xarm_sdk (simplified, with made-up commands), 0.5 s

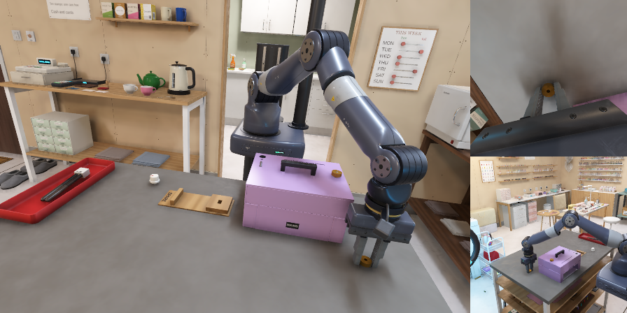R 608 297 883, -1 0 -100, 1 -100 0, 24. Base. Camera 1094 84 1290, -91 -16 -39, -20 98 6
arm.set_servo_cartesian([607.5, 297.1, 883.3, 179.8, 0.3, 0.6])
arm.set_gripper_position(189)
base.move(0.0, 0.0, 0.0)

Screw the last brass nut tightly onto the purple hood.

arm.set_servo_cartesian([605.0, 293.0, 935.7, 179.7, 0.3, 3.1])
arm.set_gripper_position(142)
